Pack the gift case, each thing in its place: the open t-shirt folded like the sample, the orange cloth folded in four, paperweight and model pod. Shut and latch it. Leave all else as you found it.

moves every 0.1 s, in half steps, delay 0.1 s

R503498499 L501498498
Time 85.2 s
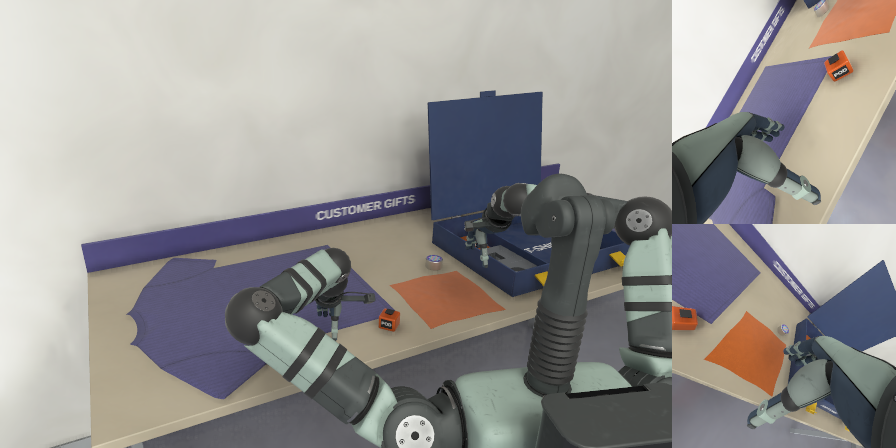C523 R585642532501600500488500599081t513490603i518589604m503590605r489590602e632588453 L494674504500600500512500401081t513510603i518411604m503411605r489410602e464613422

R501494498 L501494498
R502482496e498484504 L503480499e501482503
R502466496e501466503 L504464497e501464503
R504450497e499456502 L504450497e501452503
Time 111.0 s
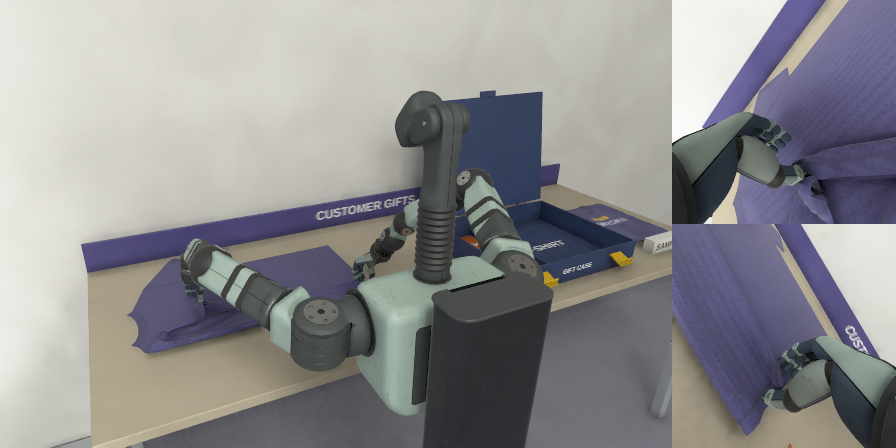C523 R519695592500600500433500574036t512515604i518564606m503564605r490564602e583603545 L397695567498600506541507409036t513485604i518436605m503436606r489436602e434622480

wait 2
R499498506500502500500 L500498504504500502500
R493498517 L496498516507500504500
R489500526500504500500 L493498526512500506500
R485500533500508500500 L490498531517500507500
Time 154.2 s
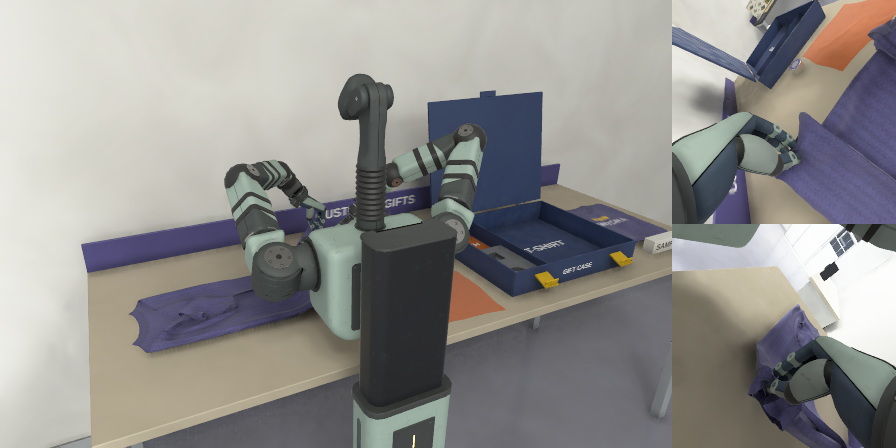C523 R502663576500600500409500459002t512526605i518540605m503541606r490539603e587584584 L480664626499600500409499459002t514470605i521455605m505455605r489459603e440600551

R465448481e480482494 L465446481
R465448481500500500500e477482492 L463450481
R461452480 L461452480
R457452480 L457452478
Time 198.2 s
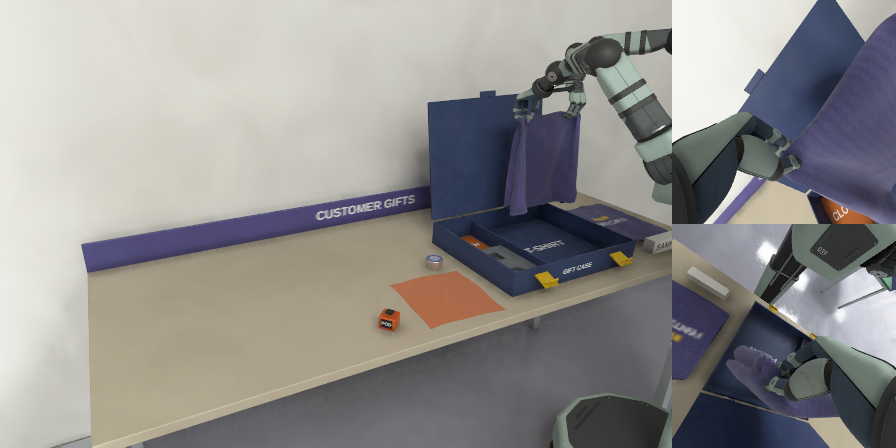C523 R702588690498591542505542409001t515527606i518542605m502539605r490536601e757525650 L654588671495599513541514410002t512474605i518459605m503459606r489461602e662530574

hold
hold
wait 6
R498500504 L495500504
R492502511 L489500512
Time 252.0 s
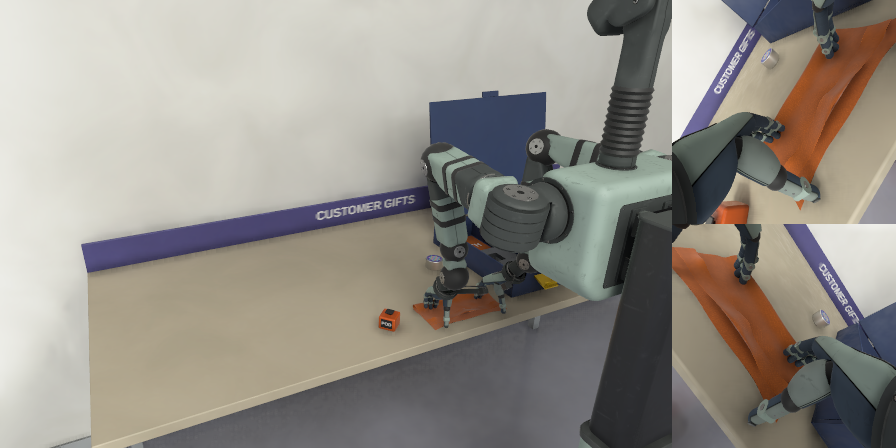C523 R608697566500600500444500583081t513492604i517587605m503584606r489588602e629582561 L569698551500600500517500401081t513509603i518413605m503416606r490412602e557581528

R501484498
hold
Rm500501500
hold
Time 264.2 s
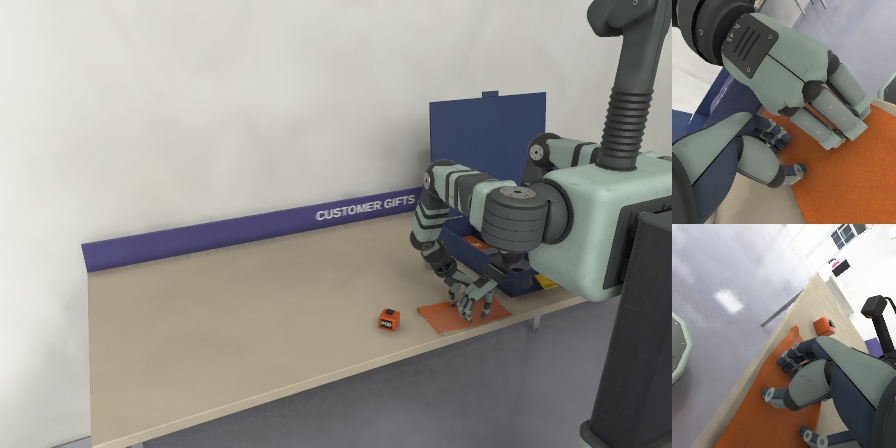C523 R594699549500600500406500465034t512516605i518563605m503563605r489563602e631585562 L588700567500600500406500466033t513483604i518438605m503438605r490437602e560592529

R501504498
R501504498 L499504497500500500500m500499501
Li500499501
R501504498
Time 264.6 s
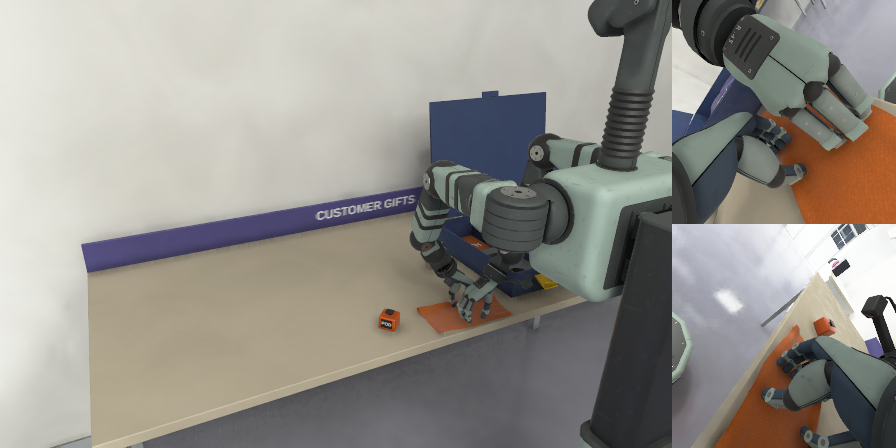C523 R594699549500600500406500465034t512516604i518563605m503563605r489563602e631586562 L588700567501600500406501466033t513483604i518438605m503438605r490437602e560593529

Lt500501501
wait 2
Rt500502500i500498500m500498500r500498500 Lt500498500i500503500m500501500r500502500
Rt500505500i500496500m500495500r500495500 Lt500495500i500506500m500505500r500505500
Ri500496500 L499504497t500494500r500505500
Ri500496500m500495500r500495500 Li500506500m500505500r500505500
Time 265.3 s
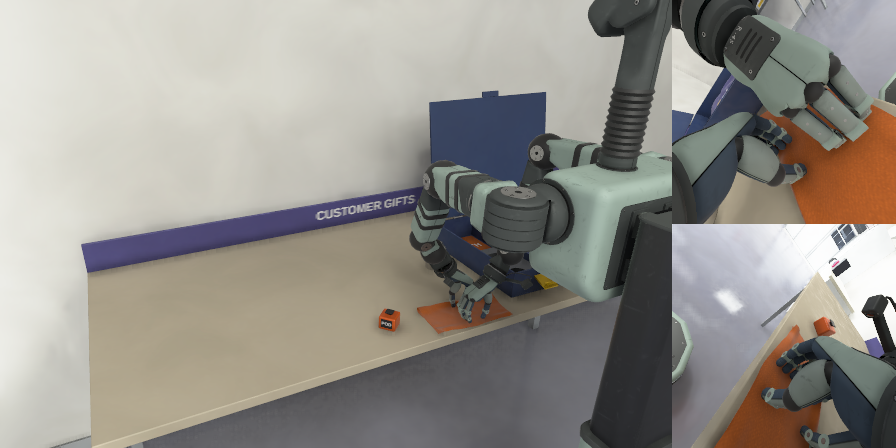C523 R594699549500600500406500465032t512517604i518561605m503561605r489561602e631586562 L588700567501600500406501466031t513483605i518440606m503439605r490439602e560593529

Rt500505500i500496500m500495500r500495500 L499502497t500495500i500506500m500505500r500505500
R499502497i500496500r500495500 Lt500495500i500506500m500505500r500506500
Rt500505500i500496500m500495500r500495500 L499504497t500495500i500506500m500505500r500506500
Rt501505500i500496500m500495500r500495500 Lt500494500i500507500m500505500r500506500
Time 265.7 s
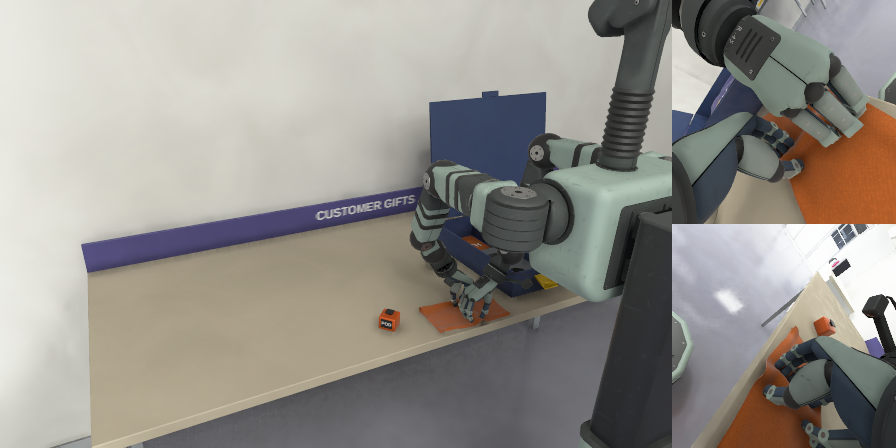C523 R594699549501600500406501465023t512521605i518556605m503555605r489555602e631585562 L588700567501600500406500466018t513477605i518447606m504446605r490446602e560592529

Rt501505500i500496500m500495500r500495500 Lt500494500i500507500m500505500r500506500
Rt501505500i500496500m500495500r500495500 Lt500494500i500507500m500505500r500506500
R501504498t500505500i500496500m500495500r500495500 Lt500493500i500508499m500505500r500506500
Rt500505500i500496500m500495500r500494500 Lt500493499i500508498m500505500r500506500
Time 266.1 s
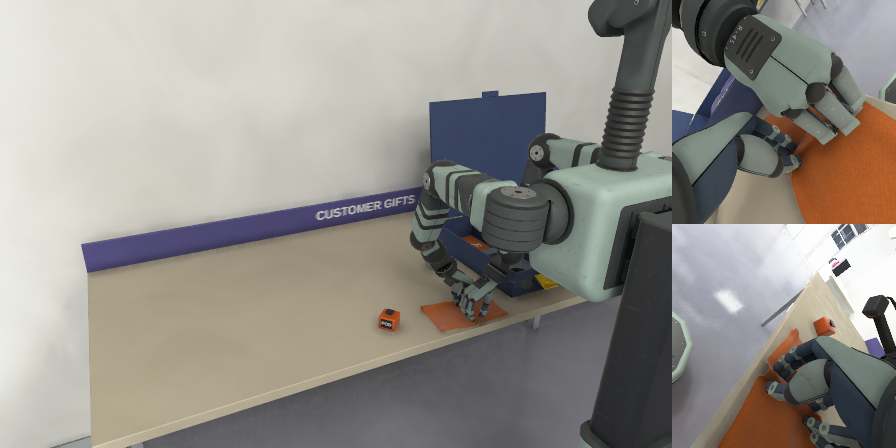C523 R594699549500600500406500465013t512525605i518551605m503550605r489549602e631585562 L588700568501600500406501466006t513471605i518453606m504452605r490453603e560592529

Rt500505500i500496500m500495500r501494500 Lt500492499i500507498m500505500r500506500
Rt500506500i500495500m500495500r501494500 L499502497t500497499i500504499m500505500r500505499
Rt501506500i500495500m500495500r501494499 Lm500506500
R502502496t501507500i500495500m500494500 L499504497t500494498m500503499
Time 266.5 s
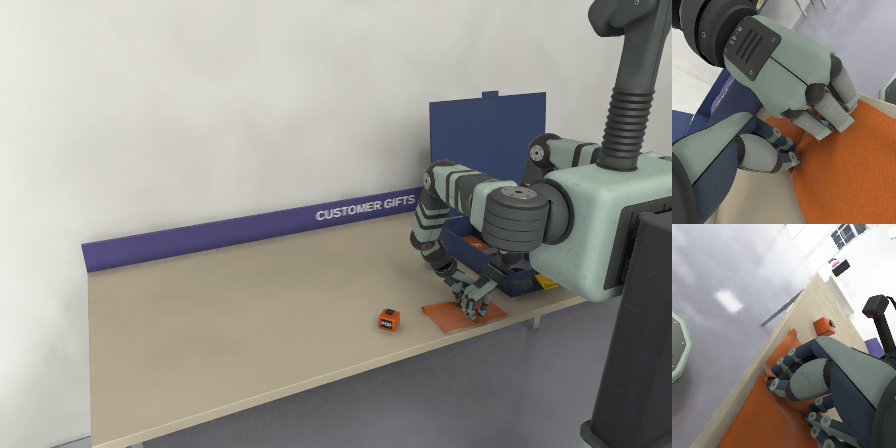C523 R594699549500600500406500465004t512529605i518546605m503544606r489543603e631585562 L588700567500600500406500466001t513470606i518456606m503456606r489460603e560592529

Rt501503499i500494499m500494499 Lt501482494i498510496m500503497r500501500
Ri500494498 Lt503471488i498516493m501506496
Rt502514496i499494498m500496498 Lt504465483i497520490m501508495
R504504497t503526491i498490496m501493496
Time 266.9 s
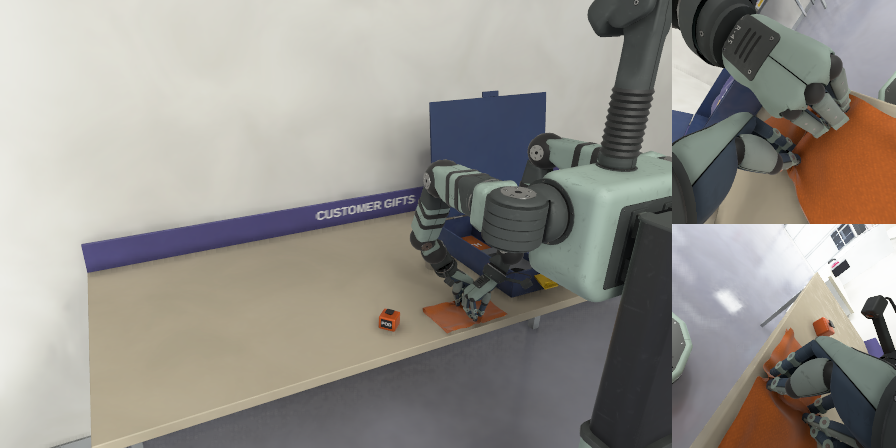C523 R594699549500600500406500465001t512528606i518542606m503541606r490539602e631585562 L588700567501600500406500466000t512468605i517456606m503457605r489461602e560592529

Rt505536484i498484492m501491494
Rt505536482i498482491m502490494
Rm500489494r500499500
hold
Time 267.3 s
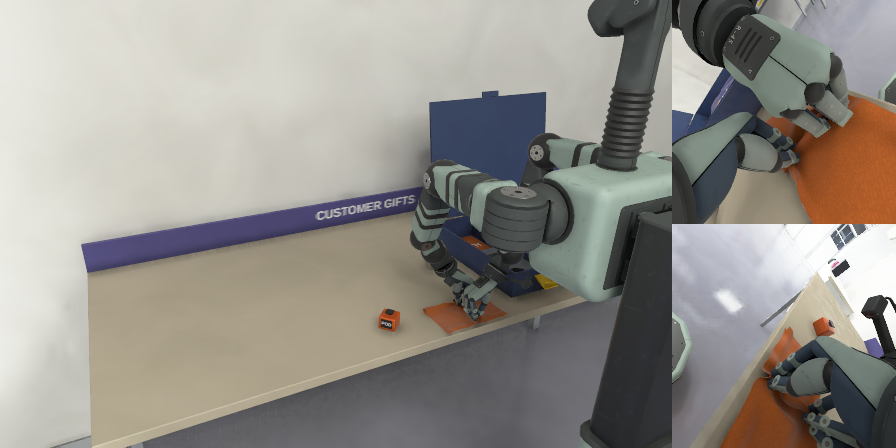C523 R594699549500600500406500465000t511531606i517543606m505542606r490540602e631585562 L588700567500600500406500466000t513468605i519456606m505457605r489461602e560592529

Rr501495498
Rr501495497
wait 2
R504506497
L499504497
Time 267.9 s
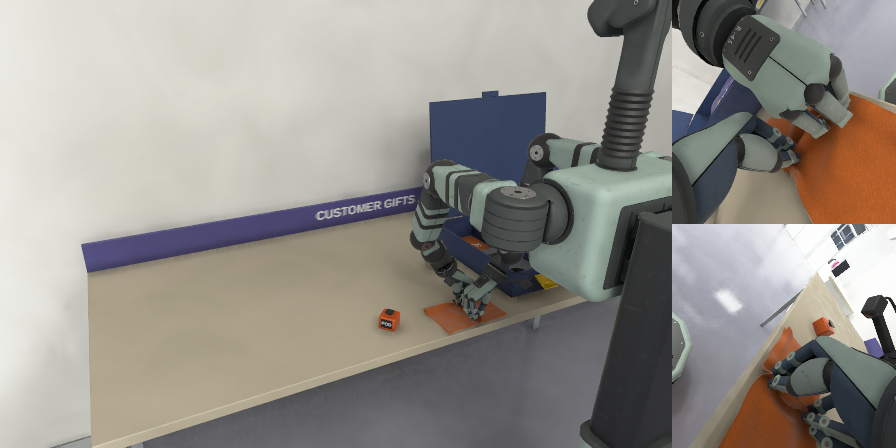C523 R594699549500600500406500465000t511531606i518542605m505542607r490539602e631585562 L588700567500600500406500466000t513467605i519456606m505457605r489461602e560592529

R504504497
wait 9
R505492496 L499492497
R504478497 L497478496
R500458496 L499458497r501505498
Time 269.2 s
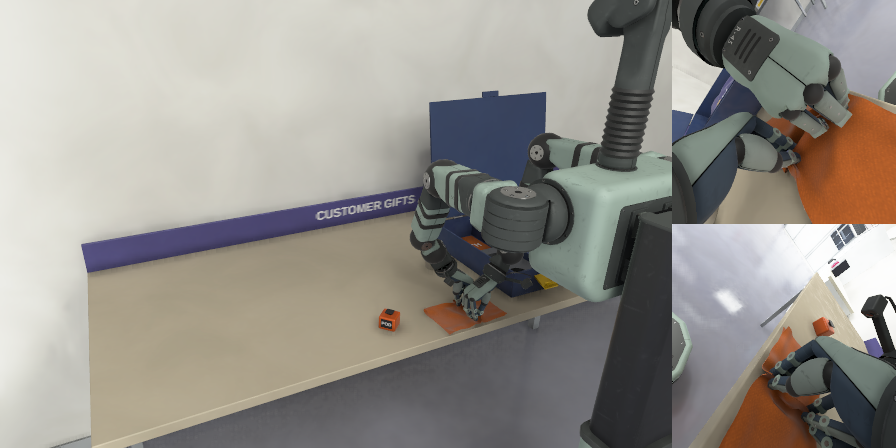C523 R594699549500600500406500465000t511531606i518542605m505542607r490538602e631585562 L588699567500600500406500466000t513467605i519456606m505457606r489461603e560592529

R498444495 L499444497
R498440495 L499438497
R500440496 L497440496
R497440496 L496440498
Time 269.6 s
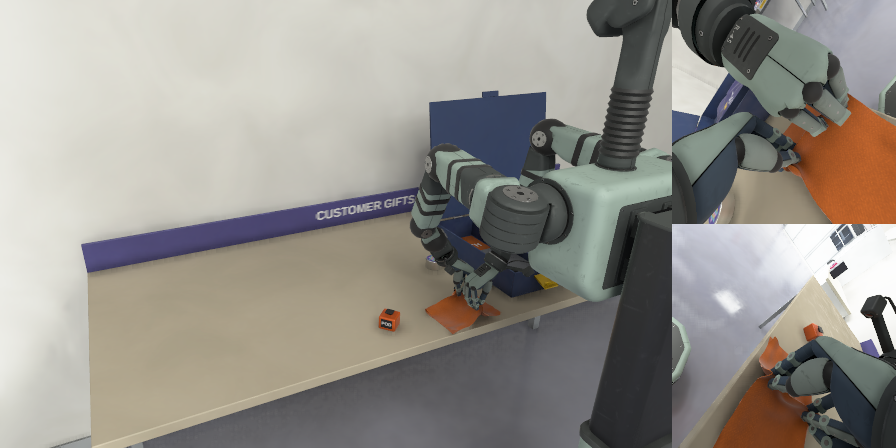C523 R594688549500600500406500465000t511531606i518542605m505542607r490538602e631575561 L587689567500600500406500466000t513467605i519456606m505457605r490465601e560581529

R496440498 L496440498
R494440499 L494438499
R490438497 L489438499500498500500
R488438498500498500500 L485438499
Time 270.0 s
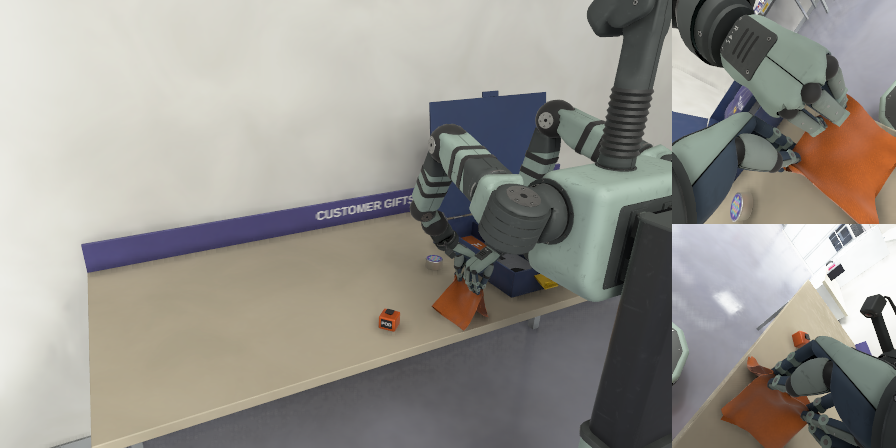C523 R593676549500600500406500465000t511531606i518542605m505543607r490538601e632563558 L587677567500600500406500466000t513467605i519456606m505457605r490465601e561570527

R486440497 L483440498
R483444498 L481444497499498502500
R480448499 L481448497
R477452497500498500500 L477452497
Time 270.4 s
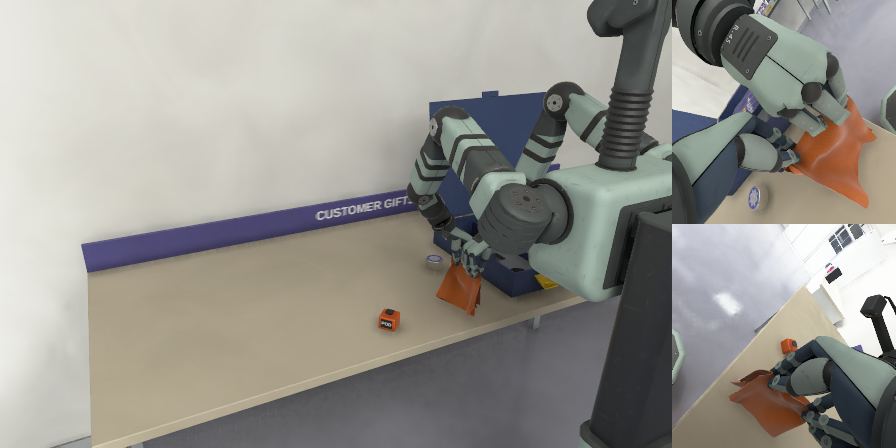C523 R590664549501600500406501465000t511531606i518542605m505543607r490538601e633552553 L583664567500600500407500464000t514467605i519456606m505457605r490465601e561560524

R472456497e510474489 L472454497500498500500
R466458496500498500500e514480498 L463458497
R462460496499498502500e507484495 L457460496500498500500
R455462495499496502500e496490487 L452464493500498500500
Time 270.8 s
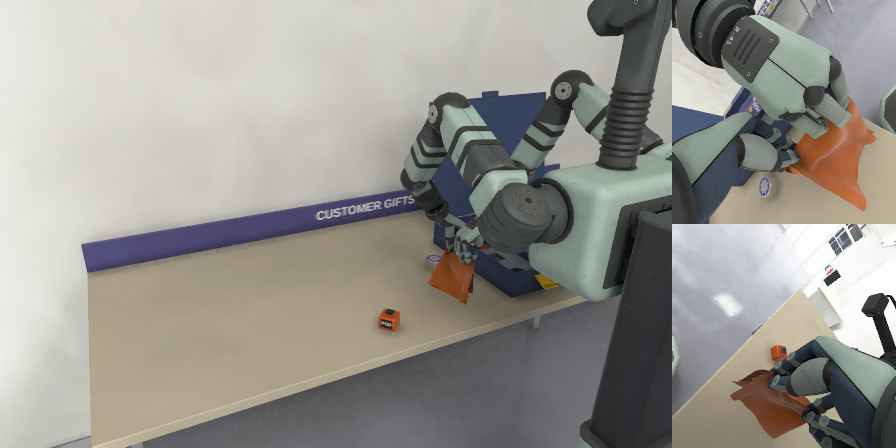C523 R584654549501600500407501464000t511531606i518542605m505543607r490538601e635545550 L577655567500600500407500463000t514467605i519456606m505457605r490465601e558553520

R452466493e489494483 L450466492
R458474494e489498490 L456474493500498500500
R469482495e496502500 L467482494
R484490496e502504505 L484490496
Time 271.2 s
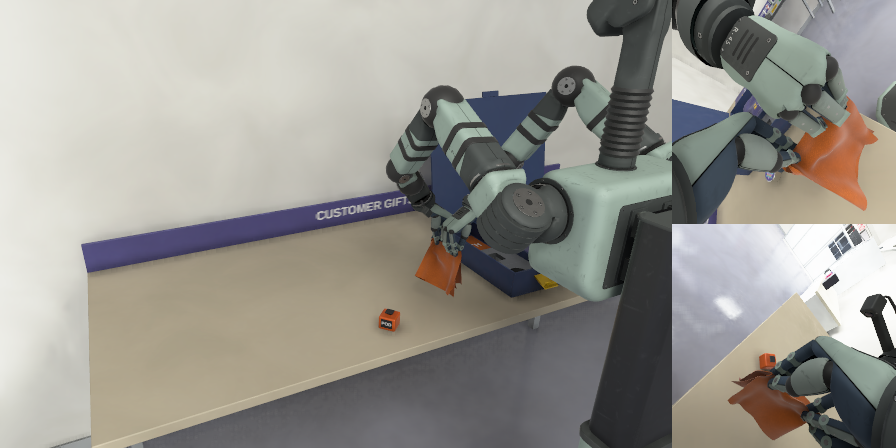C523 R574648548500600500408500462000t511531606i518542605m505543607r490538601e634543546 L567648566500600500408500462000t514467605i519456606m505457605r490465601e553549516

R496496498500500500500
hold
hold
hold
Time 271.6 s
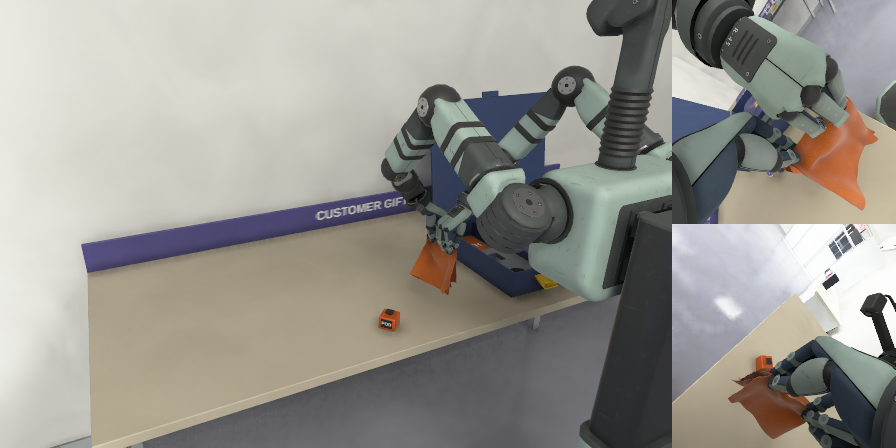C523 R572646548501600500408500462000t511531606i518542605m505543607r490538601e634543547 L565647565500600500408500462000t513467605i519456606m505457605r490465601e552548515

hold
hold
R504500497
hold
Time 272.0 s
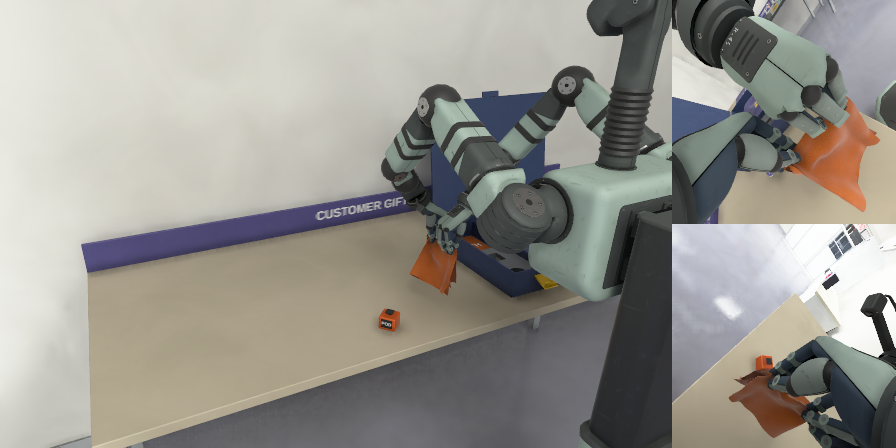C523 R572646548500600500408500462000t511531606i518542605m505543607r490538601e634543547 L565647565500600500408500462000t513467605i519456606m505457605r490465601e552548515

hold
hold
B501499500
B505496500
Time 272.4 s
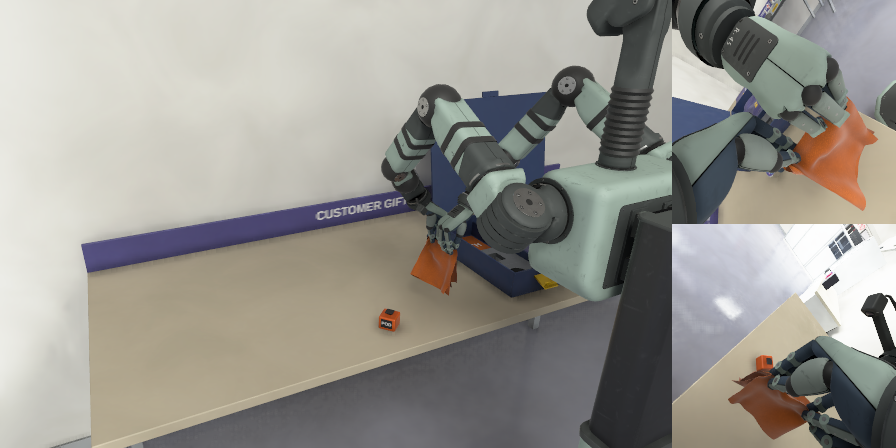C523 R572647547500600500408500462000t511531606i518542605m505543607r490538601e634543547 L565647565500600500408500462000t514467605i519456606m505457605r490465601e552548515

B513491500
B521485500
L503502508 B528479500
B534474500
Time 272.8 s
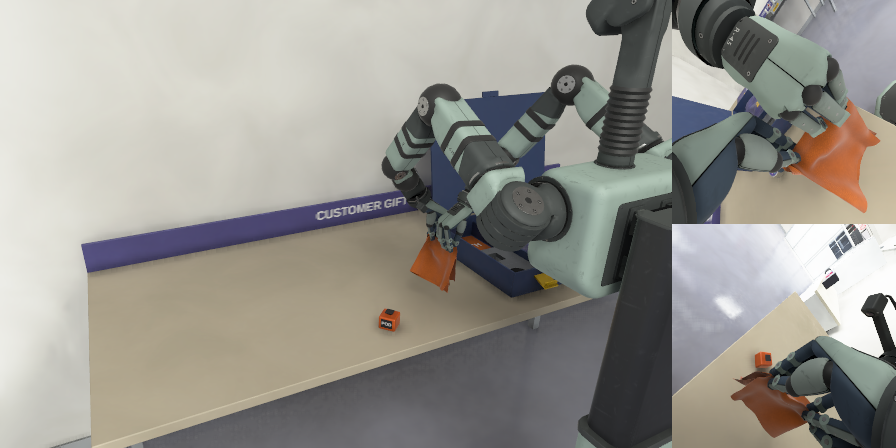C523 R573646552501600500408501462000t511531606i518542605m505543607r490538601e635543552 L566647570500600500408500462000t514467605i519456606m505457605r490465601e553549521

B540470500
B545467500
B549464500
B551462500
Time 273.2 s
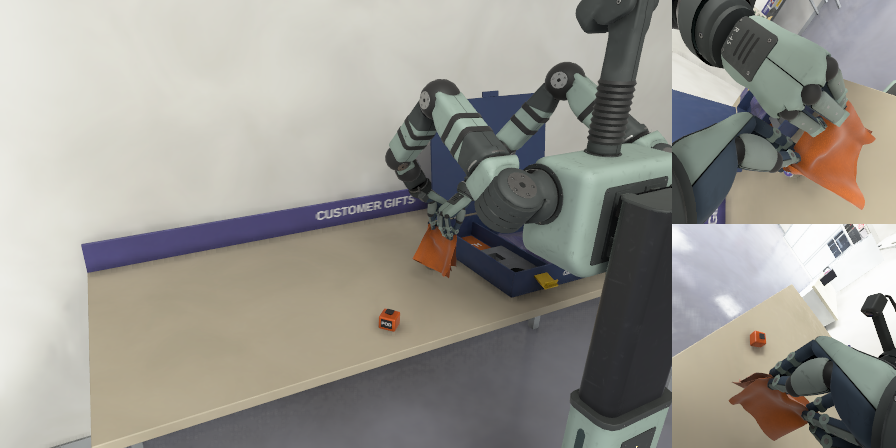C523 R577647573500600500408500462000t511531606i518542605m505543607r490538601e639543572 L570647591500600500408500462000t514467605i519456606m505457605r490465601e557549541

B553461500
B553461500
B552461500
B550463500
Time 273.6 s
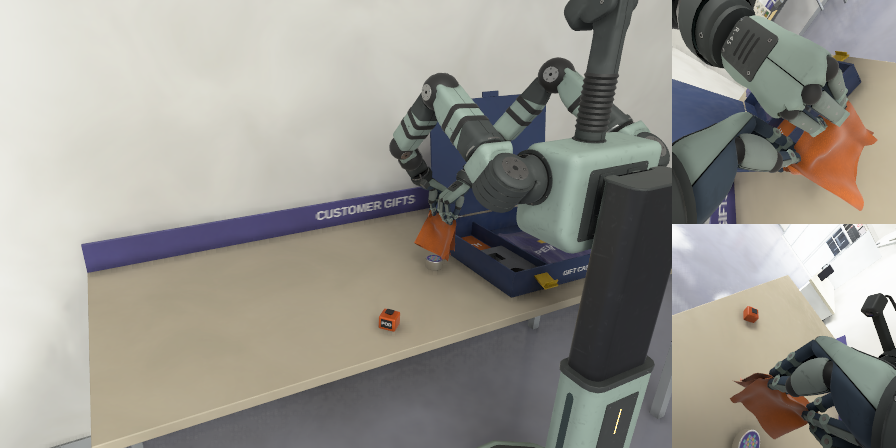C523 R583647600500600500408500462000t511531606i518542605m505543607r490538601e645543599 L576647617500600500408500462000t514467605i519456606m505457605r490465601e563549567

B547466500
B542469500
B536473500
B530477500
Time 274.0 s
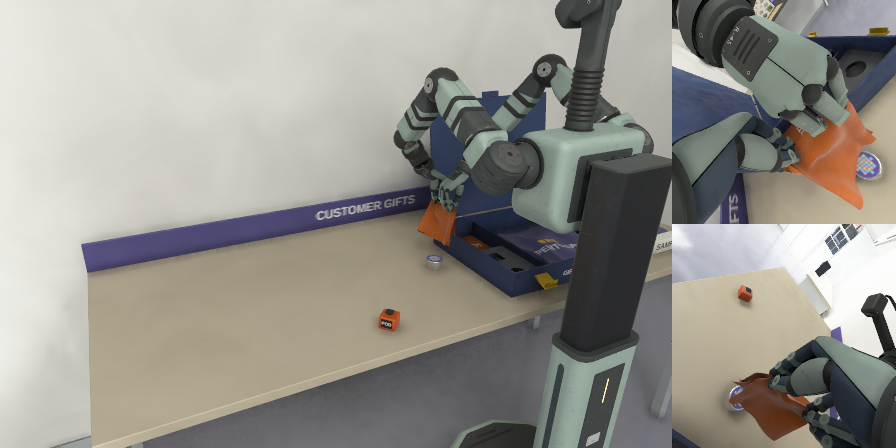C523 R588647624500600500408500462000t511531606i518542605m505543607r490538601e650543622 L581647642500600499408499462000t514467605i519456606m505457605r490465601e568548591

B524482500
B516488500
B508494500
hold
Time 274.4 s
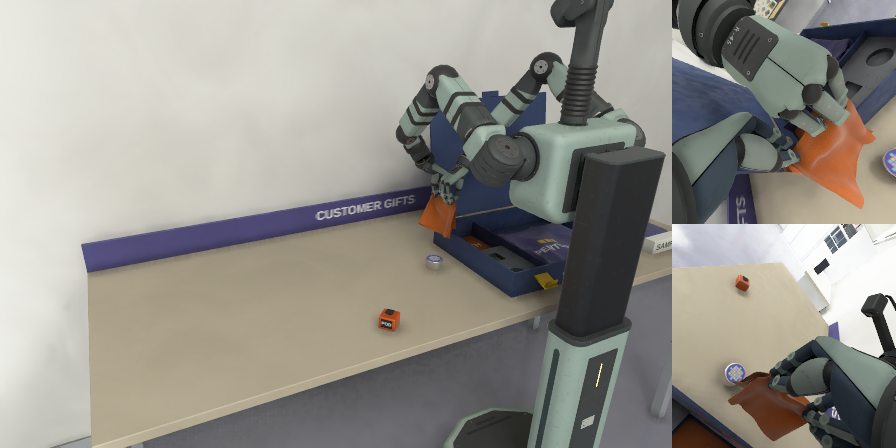C523 R591647637500600500408500462000t511531606i518542605m505543607r490538601e653543635 L584647655500600499408499462000t514467605i519456606m505457605r490465601e571548604

hold
hold
hold
hold
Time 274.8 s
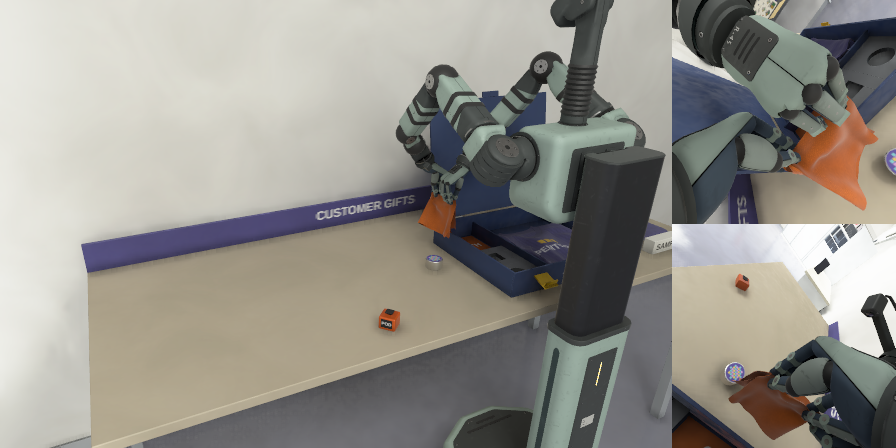C523 R591646636500600500408500462000t511531606i518542605m505543607r490538601e653543636 L584647654500600500408500462000t514467605i519456606m505457605r490465601e571548605

hold
hold
hold
R502498496
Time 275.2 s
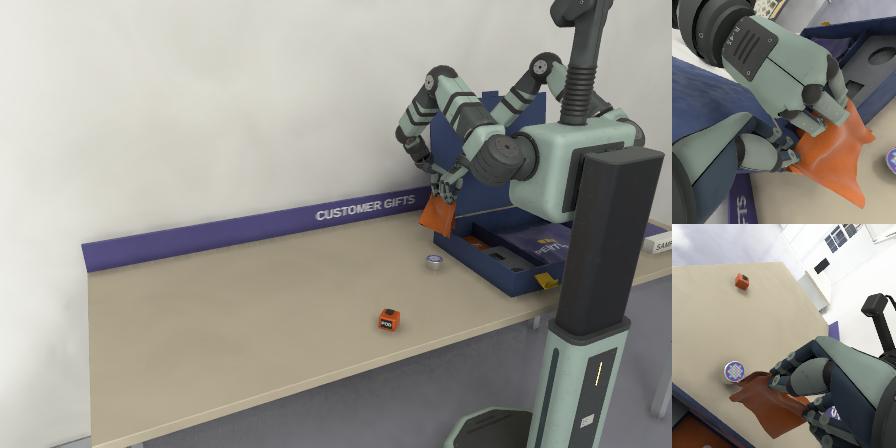C523 R591647637500600500408500462000t511531606i518542605m505543607r490538601e653543636 L584647655500600500408500462000t514467605i519456606m505457605r490465601e571548605

hold
hold
hold
hold
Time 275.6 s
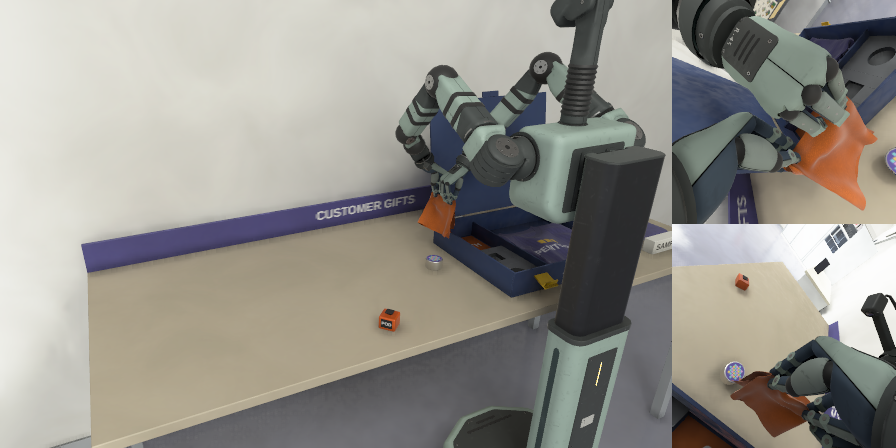C523 R591647637500600500408500462000t511531606i518542605m505543607r490538601e653543636 L584647655500600500408500462000t514467605i519456606m505457605r490465601e571548605

hold
R504504497 L504506497
R506512501 L506512501
R509522505 L509522505
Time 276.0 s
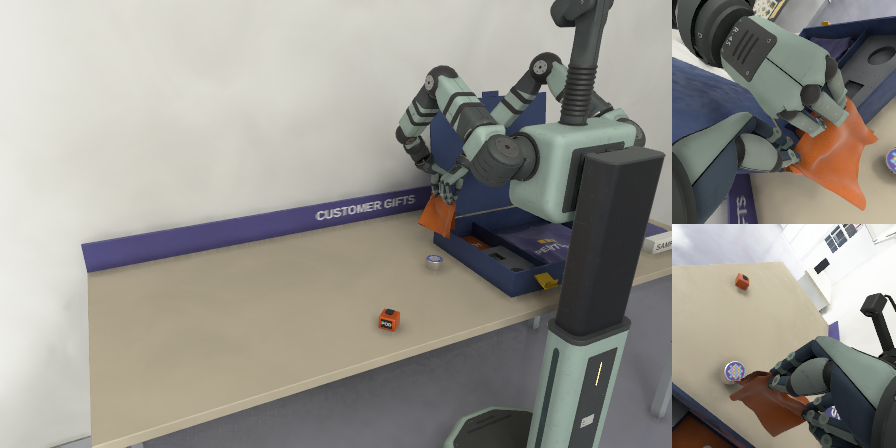C523 R591647637500600500408500462000t511531606i518542605m505543607r490538601e653544636 L584648655500600500408500462000t514467605i519456606m505457605r490465601e571549605

R511526506 L511526506
R512528506 L513528505
R515526506502500501500 L515526506
R517524507501498503500 L518524505
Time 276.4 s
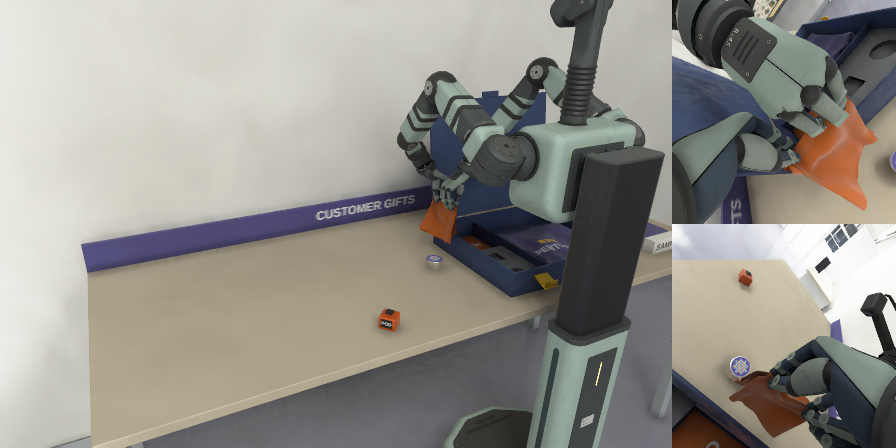C523 R593653639500600500408500462000t511531606i518542605m505543607r490538601e652547639 L586654656500600500408500462000t513467605i519456606m505457605r490465601e571553607

R520522506 L520520506
R521518507499500502500 L523518508501498503500
R523516508 L525518509
R527516509499500502500 L527516509500500504500
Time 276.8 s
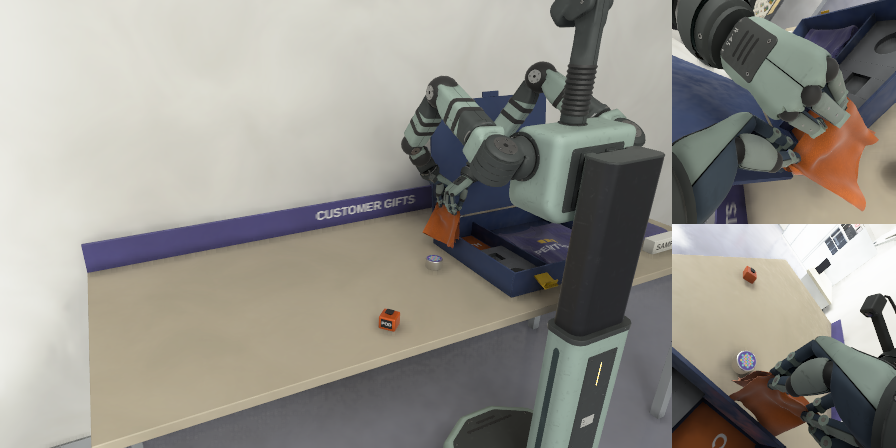C523 R597658640499600499408499461000t511531606i518542605m505543607r490537601e653550642 L590658658499600500408499461000t513467605i519456606m505457605r490465601e573556610

R528516510500500504500 L527516509
R529516509 L528516510499500502500
R528516510499500502500 L528516510499500502500
R527516509499500502500 L527514509
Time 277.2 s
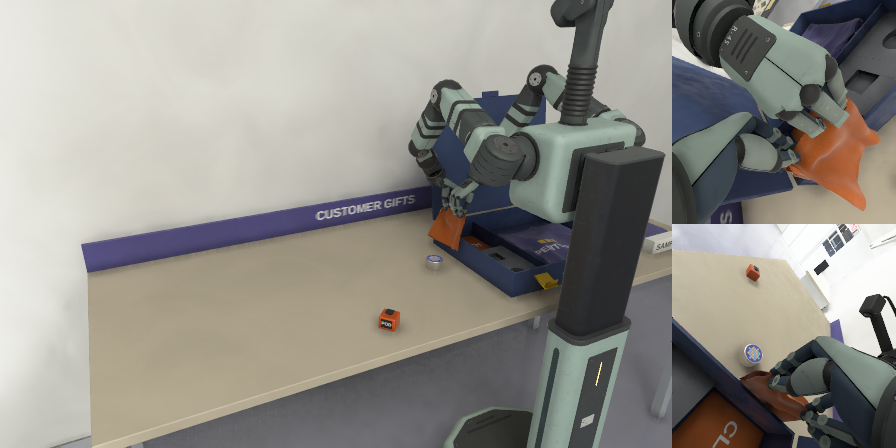C523 R602661643497600499408497461000t511531606i518542605m505543607r490537601e655553645 L595662660497600499408497461000t513467605i519456606m505457605r490465601e577559612

R527516509498500504500 L527516509500500504500
R527518509 L525518509
R525520509499502502500 L525518509498500504500
R521520507 L521520507
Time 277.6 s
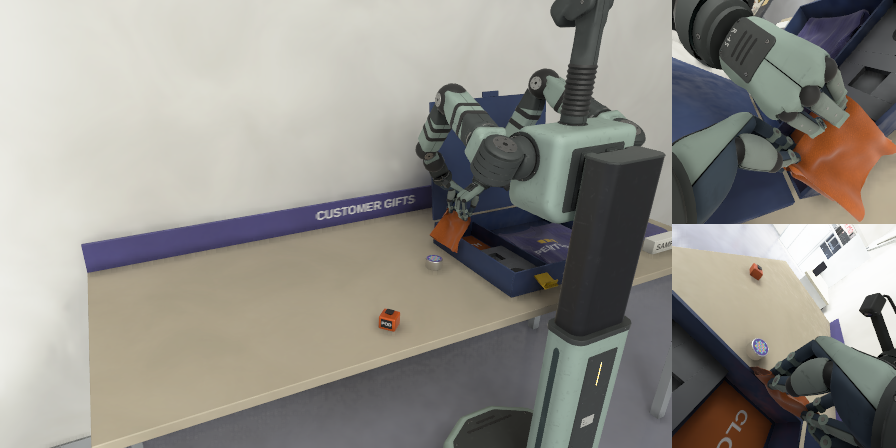C523 R607665645495600498408495461000t511531606i518542605m505543607r490537601e659556649 L600666663495600498408495461000t513467605i519456606m505457605r490465601e581562614

R521522507499500502500 L520522506499500502500e503524508
R521524507500500504500 L520522506501500503500e496524507
R520524506 L520522506500500504500e501524507
R520524506499500502500 L520522506e498528508
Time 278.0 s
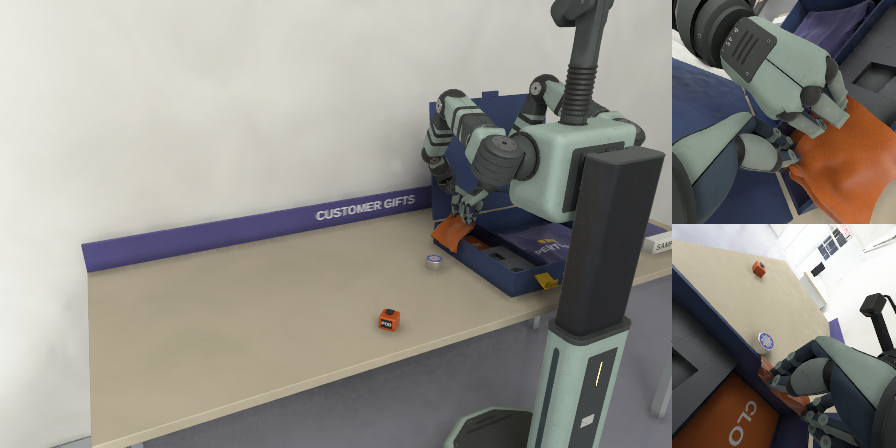C523 R612670647493600497408492461000t511531606i518542605m505543607r490537601e661561653 L605671665493600497408493461000t513467605i519456606m505457605r490465601e582566616

R520524506499500502500 L520524506499500502500e496530507
R520524506498500504500 L517524507499500502500e501530507
R520524506 L518524505498500504500e507530508
R520524506499500502500 L520522506e505530507
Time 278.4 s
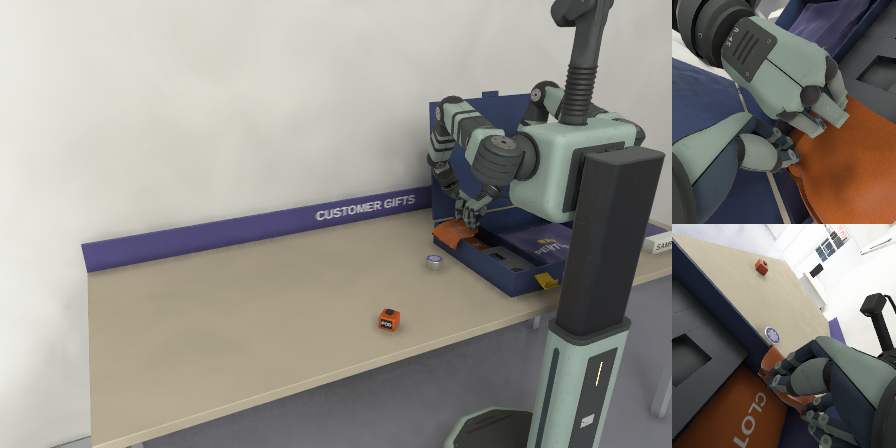C523 R615675649491600496408490461000t511531606i518542605m505543607r490537601e664566656 L608676666491600496408491461000t513467605i519456606m505457606r490465601e582571617

R521522507500500504500 L521522507501500503500e502530505
R521522507 L521522507501500503500
R521522507499500502500 L520520508500500504500
R521520507499500502500 L521520507
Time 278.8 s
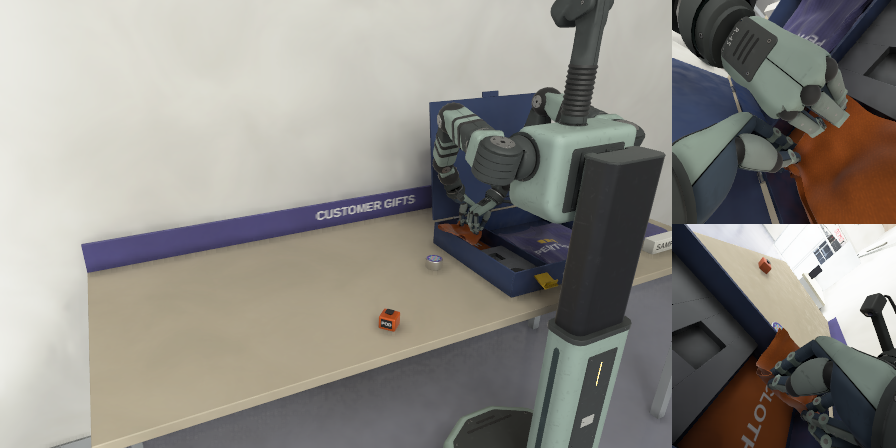C523 R620680651489599496409488461000t511531606i518542605m505543607r490537601e667572658 L613681668489599496409488461000t513467605i519456606m505457606r490465601e584576618

R521520507499500502500 L521518507499500502500e502534505
R518516505499500502500 L518514505499500502500
R512512502 L512510504
hold
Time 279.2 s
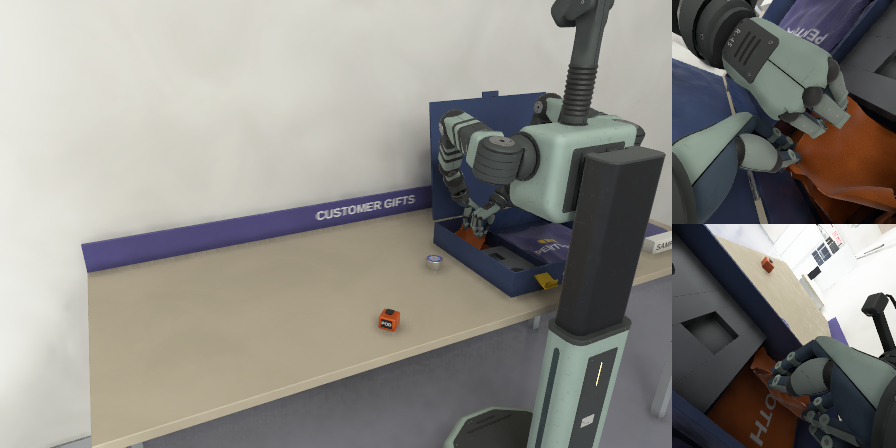C523 R624684652488599494409487461000t511531606i518542605m505543607r490537601e670576660 L617685670487599495409486462000t513467605i519456606m505457606r490465601e585581619

R503500499 L501500498
hold
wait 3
R497498496
L497498496
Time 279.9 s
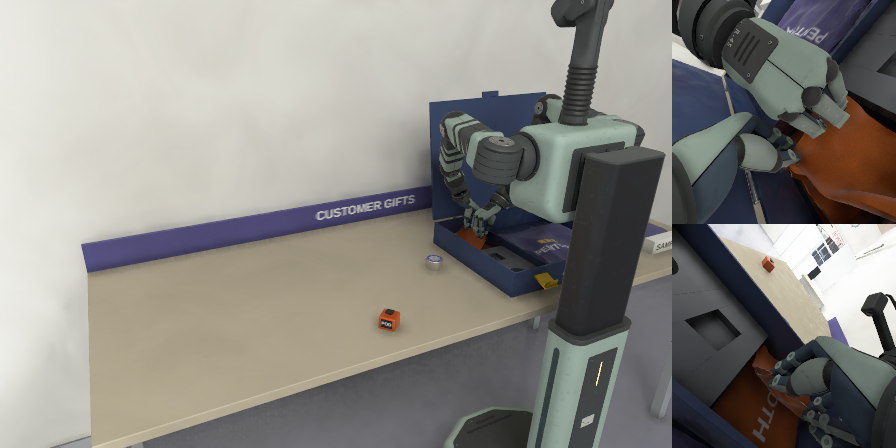C523 R624685653488599495409487461000t511531606i518542605m505543607r490537601e670577661 L617685670487599495409486462000t513467605i519456606m505457606r490465601e586582619

hold
hold
hold
hold
R503502499501500503500 L503500499499500502500
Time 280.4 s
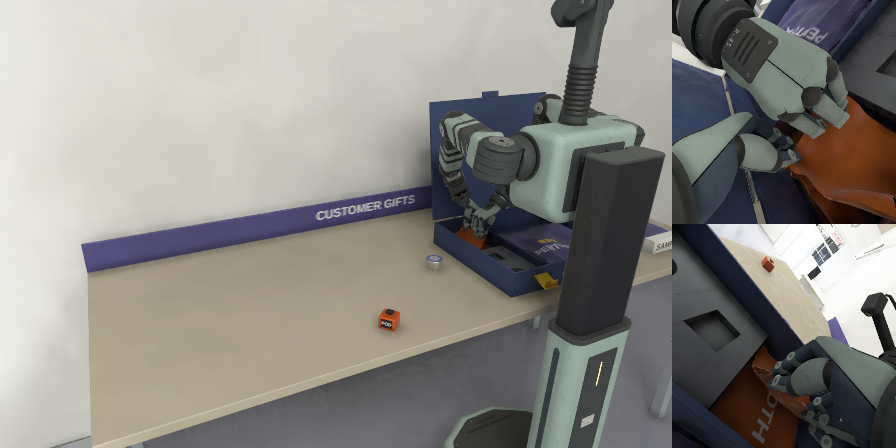C523 R624685653488599495409487461000t511531606i518542605m505543607r490537601e670577661 L617685670487599495409486462000t513467605i519456606m505457606r490465601e586582619

R504504500 L505504498
R509508500498502504500 L509508500498500504500e500518500
R512508502497502505500 L511510501500500504500
R514510503497500505500 L512510504500500504500
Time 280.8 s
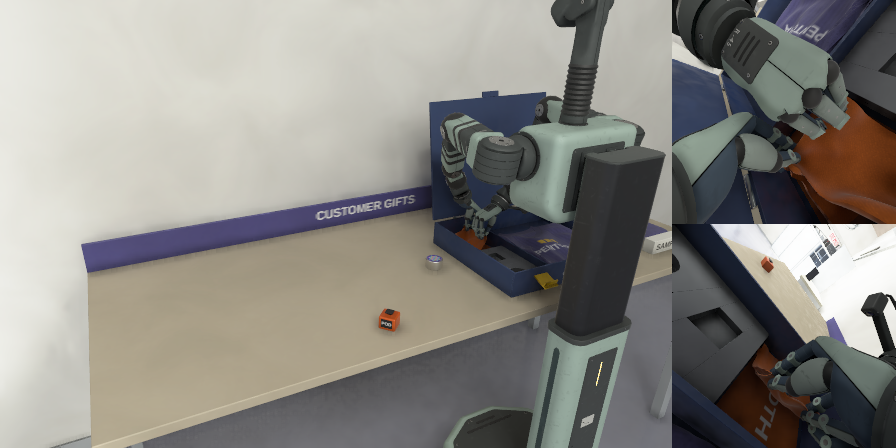C523 R625686653485599494409484462000t511531606i518542605m505543607r490537601e671579661 L618687671485599494409484462000t513467605i519456606m505457606r490465601e587583620

R512510504500500504500 L512510504497500505500
R508508502500500504500 L508506502e504520500
R506504501 L505504498499500502500e500514500
R504502497499500502500 L501502498e498510499
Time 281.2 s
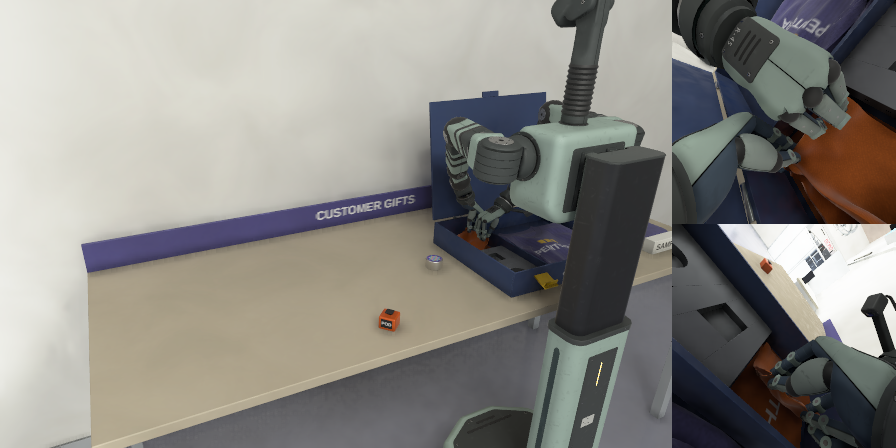C523 R627688654482598493410481462000t511531606i518542605m505543607r490537601e675582662 L621689672483598492410481462000t513467605i519456606m505457606r490465601e589587620

Le498508499
R499500497
hold
Rt505534483i497483492r500499499 Lt503468483
